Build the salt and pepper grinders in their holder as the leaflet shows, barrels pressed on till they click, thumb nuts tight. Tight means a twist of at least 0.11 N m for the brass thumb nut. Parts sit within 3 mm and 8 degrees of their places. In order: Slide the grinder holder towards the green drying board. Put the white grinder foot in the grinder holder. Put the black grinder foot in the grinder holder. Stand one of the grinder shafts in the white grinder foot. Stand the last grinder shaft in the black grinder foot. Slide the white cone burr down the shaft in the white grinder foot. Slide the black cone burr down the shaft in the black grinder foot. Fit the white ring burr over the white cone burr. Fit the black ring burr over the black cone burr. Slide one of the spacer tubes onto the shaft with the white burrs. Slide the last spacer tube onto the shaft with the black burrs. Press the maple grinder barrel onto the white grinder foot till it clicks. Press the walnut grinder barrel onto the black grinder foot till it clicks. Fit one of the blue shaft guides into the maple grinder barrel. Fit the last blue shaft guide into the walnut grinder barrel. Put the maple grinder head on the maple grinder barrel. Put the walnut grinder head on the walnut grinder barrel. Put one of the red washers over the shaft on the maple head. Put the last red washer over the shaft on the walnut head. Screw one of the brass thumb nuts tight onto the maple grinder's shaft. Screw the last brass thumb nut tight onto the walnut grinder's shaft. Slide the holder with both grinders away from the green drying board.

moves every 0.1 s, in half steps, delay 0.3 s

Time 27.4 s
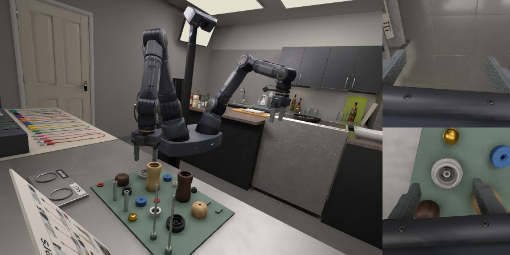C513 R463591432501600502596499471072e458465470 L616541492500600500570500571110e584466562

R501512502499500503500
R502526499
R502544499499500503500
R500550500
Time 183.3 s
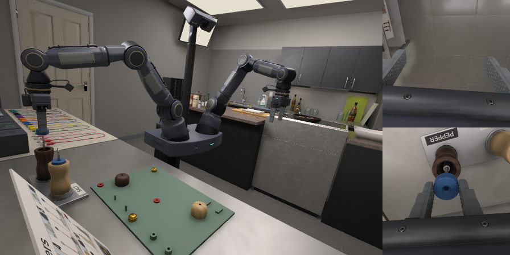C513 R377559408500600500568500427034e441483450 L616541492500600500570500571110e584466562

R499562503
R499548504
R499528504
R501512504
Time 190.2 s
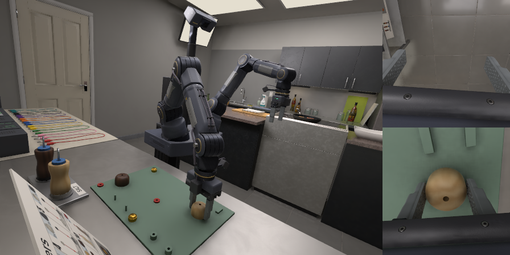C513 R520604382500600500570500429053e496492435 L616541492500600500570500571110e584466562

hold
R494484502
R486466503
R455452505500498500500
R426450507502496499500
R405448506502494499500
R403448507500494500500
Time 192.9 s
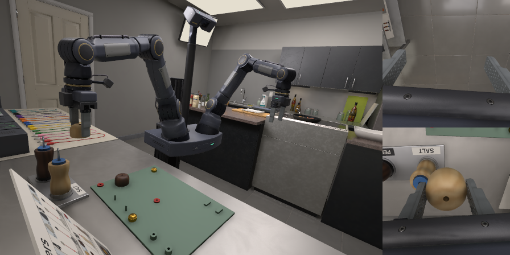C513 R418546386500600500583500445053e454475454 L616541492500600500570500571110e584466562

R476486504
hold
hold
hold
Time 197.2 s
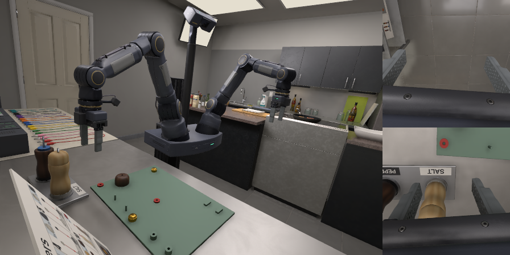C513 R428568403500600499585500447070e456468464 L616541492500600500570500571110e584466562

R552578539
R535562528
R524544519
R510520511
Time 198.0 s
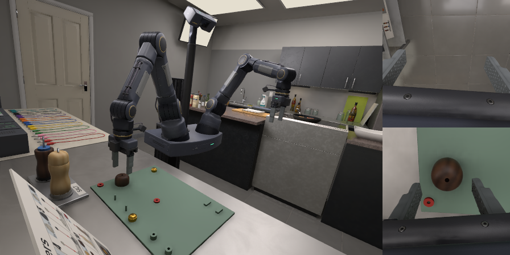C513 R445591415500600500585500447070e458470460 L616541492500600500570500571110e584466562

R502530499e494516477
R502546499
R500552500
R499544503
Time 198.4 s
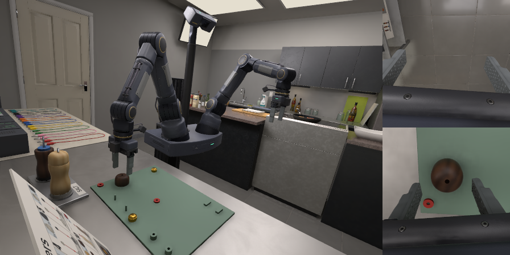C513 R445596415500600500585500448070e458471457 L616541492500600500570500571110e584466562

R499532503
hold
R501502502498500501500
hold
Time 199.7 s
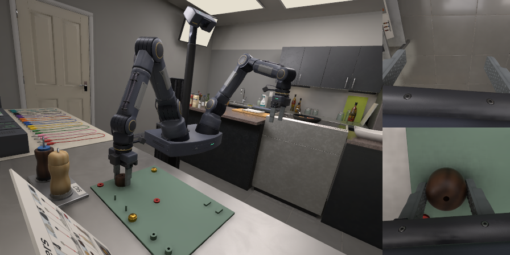C513 R445604415500600500585500448052e457476450 L616541492500600500570500571110e584466562

R499498503500500500490
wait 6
R496482501
R485460501
R457440498498504501500
R431428497500508500500
R413420495500510500500
R411418493500510500500
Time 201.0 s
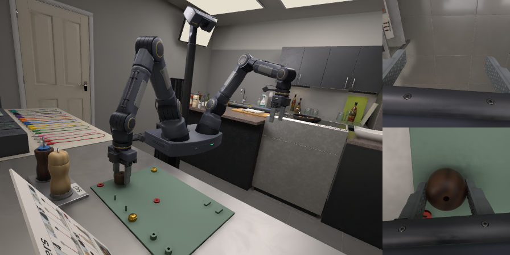C513 R442597414500600500585500447052e456473455 L616541492500600500570500571110e584466562

R413420495500510500500
R413420495500510500500
R413422495500510500500
R409420494500510500500
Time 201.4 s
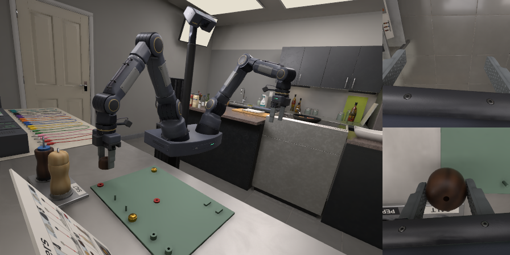C513 R424581412500600500581500441052e454469462 L616541492500600500570500571110e584466562

R411420493500510500500
R411420495500510500500
R411420495501510502500
R413422495500510500500
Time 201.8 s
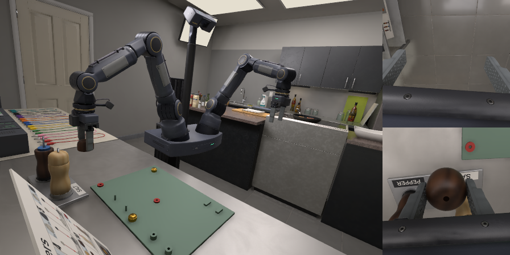C513 R406565411500600500576500435052e452470463 L616541492500600500570500571110e584466562

R413422495498510501500
R416424496498510501500
R434440498500508500500
R455458499500504500500
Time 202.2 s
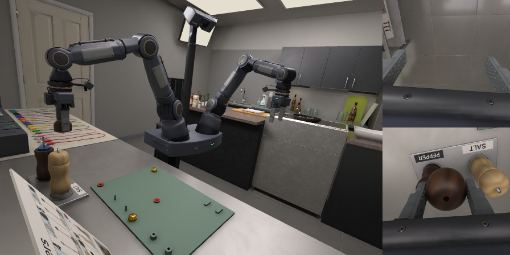C513 R390550409500600500572500431052e447475458 L616541492500600500570500571110e584466562

R477478502
hold
hold
hold
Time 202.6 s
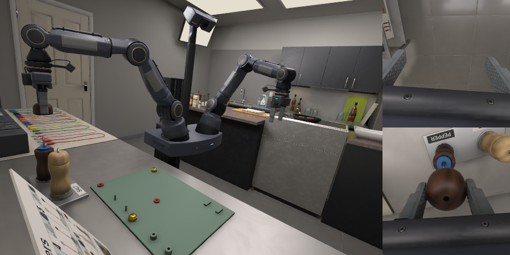C513 R377539408500600500569500427052e441481454 L616541492500600500570500571110e584466562

R499514503
R497534503500502500500
R497558503
R499574503
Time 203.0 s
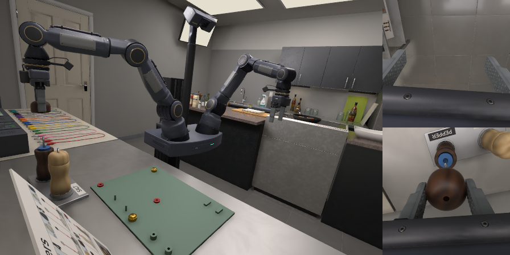C513 R377540408500600500569500427052e441481454 L616541492500600500570500571110e584466562

R501576502
R501568502
R501546504
R501528504
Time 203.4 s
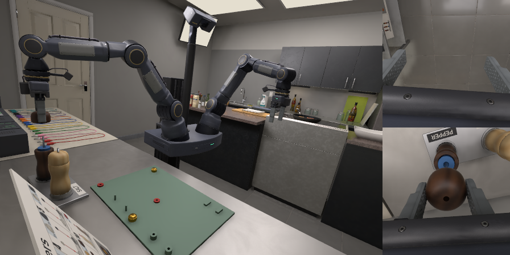C513 R377554408500600500568500427052e440483452 L616541492500600500570500571110e584466562

R499522503
R499530503
R499542504
R501550504
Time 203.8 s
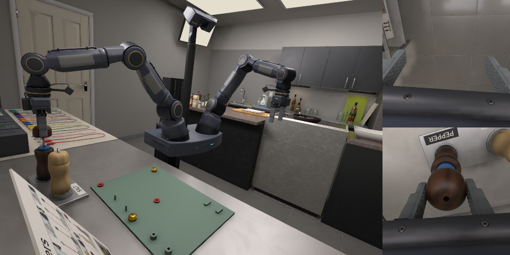C513 R377562408500600500568500427052e439484451 L616541492500600500570500571110e584466562

R501542502
R499526503
hold
hold
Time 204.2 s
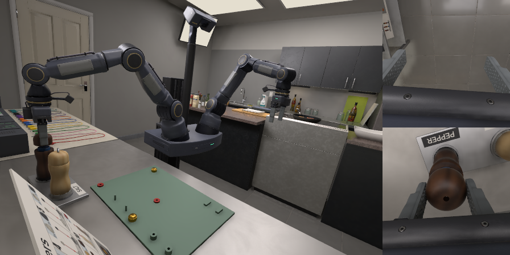C513 R377571408500600500568500427052e438487449 L616541492500600500570500571110e584466562

R501498502
hold
hold
hold
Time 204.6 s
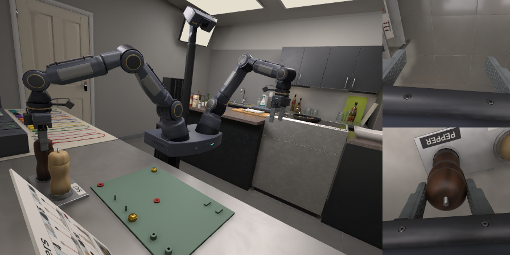C513 R377573408500600500568500427052e438487448 L616541492500600500570500571110e584466562

R499498504500500500515
hold
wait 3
R501498502
hold
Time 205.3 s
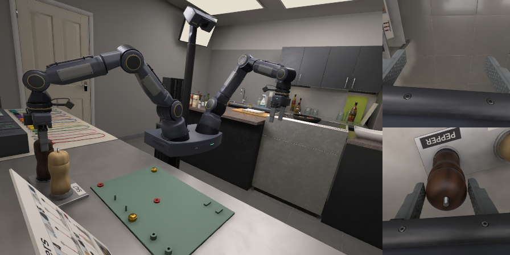C513 R377573408500600500568500427067e438487448 L616541492500600500570500571110e584466562

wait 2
R501480502
R501462504
R499440504
R501430504500500500471
R511430500
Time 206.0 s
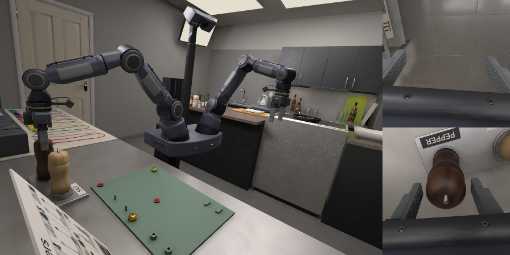C513 R377569408500600500568500427067e439486449 L616541492500600500570500571110e584466562

R527440497500498500500
R557474495500494500500
R586506491500494500500
R602524487500492500500
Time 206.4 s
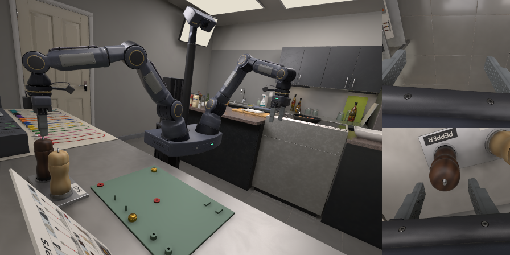C513 R379557408500600500568500427046e441481452 L616541492500600500570500571110e584466562

R604526487500492500500
R604526489500492500500
R608526487500492500500
R604524489500492500500
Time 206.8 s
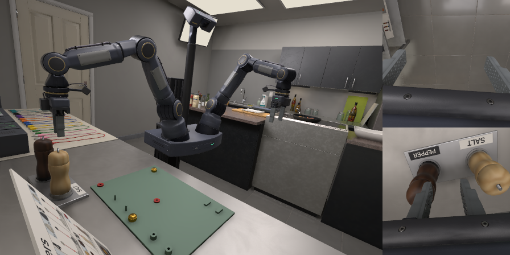C513 R401561404499600500573501431038e450474457 L616541492500600500570500571110e584466562

R606526488499492498500
R605526486499494498500
R605526486500494500500
R608526487500492500500
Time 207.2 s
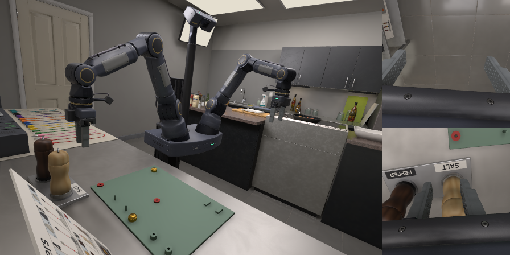C513 R423567402500600500576500435038e455470462 L616541492500600500570500571110e584466562

R606524488500492500500
R605524486499492498500
R605526486499492498500
R604528487500494500500
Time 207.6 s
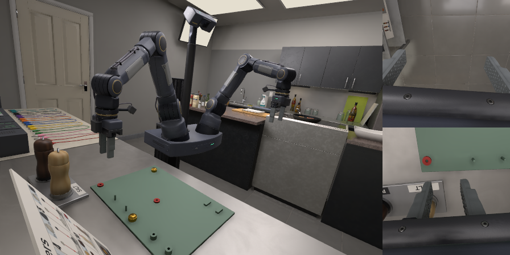C513 R445572398499600500580501439038e459469462 L616541492500600500570500571110e584466562

R606526488500492500500
R606528488500490500500
R600534488499490498500e526518465
R581552490e527526457
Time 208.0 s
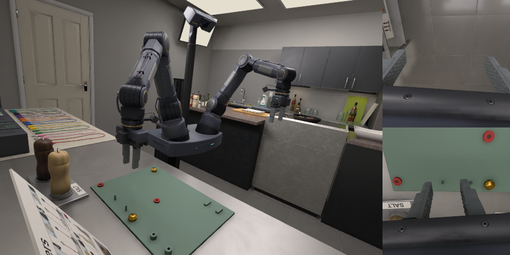C513 R464577396499600500582501443038e464470457 L616541492500600500570500571110e584466562

R559568494e529532450
R535566496e525532455
R513548500
R501526502
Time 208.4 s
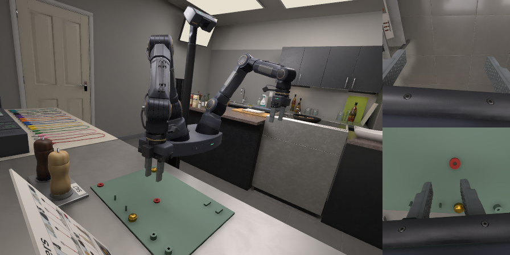C513 R483590393500600500585500447038e470475449 L616541492500600500570500571110e584466562

hold
hold
hold
R499508503
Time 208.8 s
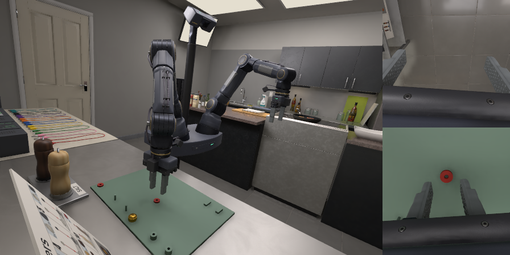C513 R483595393500600500585500447038e472478445 L616541492500600500570500571110e584466562

R499522503
R499536503
R500540500
R500534500498498501500
R501524502
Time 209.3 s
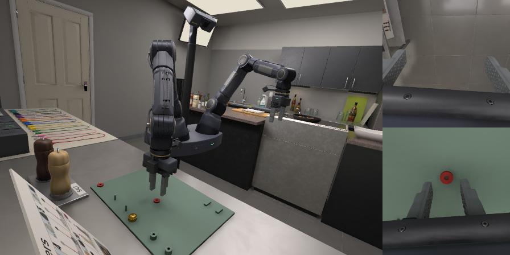C513 R483598393500600500585500447038e472480442 L616541492500600500570500571110e584466562

R499510503
R499502503
hold
R499498503500500500475
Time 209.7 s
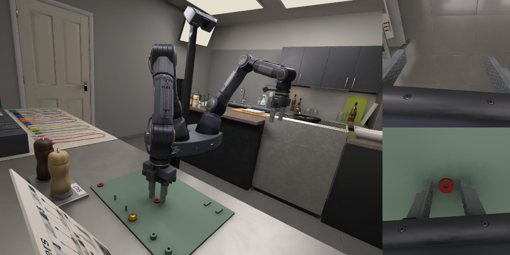C513 R484605393500600500585500448038e473483439 L616541492500600500570500571110e584466562

R501498502
hold
hold
R499498503
hold
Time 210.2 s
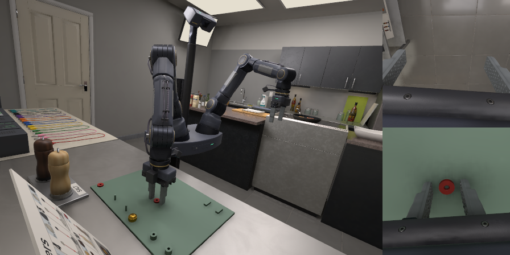C513 R483605393500600500585500448021e473483439 L616541492500600500570500571110e584466562

hold
R499498503500500500490
hold
hold
R501498502
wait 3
R496482501
R488466502
R461452499
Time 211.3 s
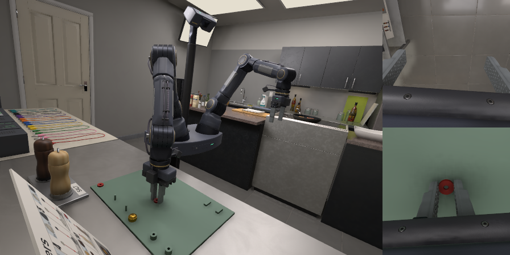C513 R483605393500600500585500448020e473483439 L616541492500600500570500571110e584466562

R432448499
R414446496
R409444496
R409442496
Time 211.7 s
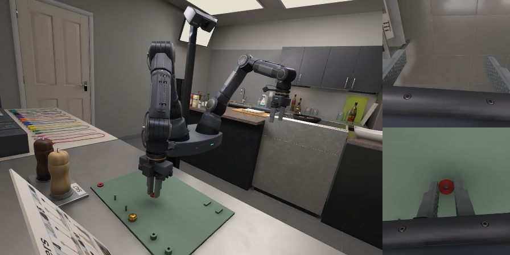C513 R474595392500600500585500448020e469479444 L616541492500600500570500571110e584466562

R409442496
R408442497500502500500
R408442497
R409442496
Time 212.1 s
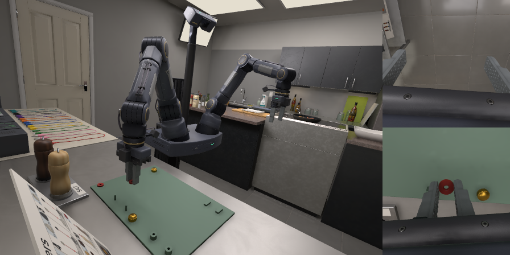C513 R455584391500600500585500448020e461475450 L616541492500600500570500571110e584466562

R409444496
R409444496
R408442497
R408442497
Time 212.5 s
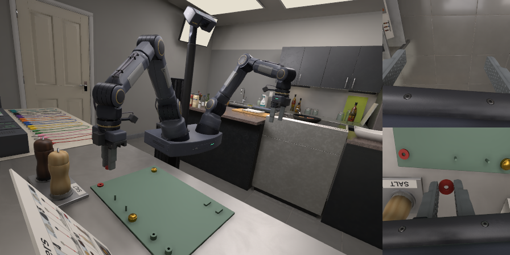C513 R439574389500600500585500447020e457474454 L616541492500600500570500571110e584466562

R409442496
R409444496
R416446498
R436460499
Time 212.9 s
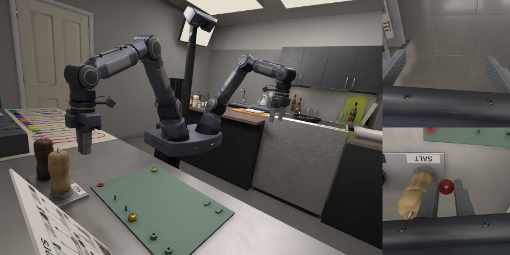C513 R420562388500600500585500447020e453475454 L616541492500600500570500571110e584466562

R455470499
R477486502
hold
hold
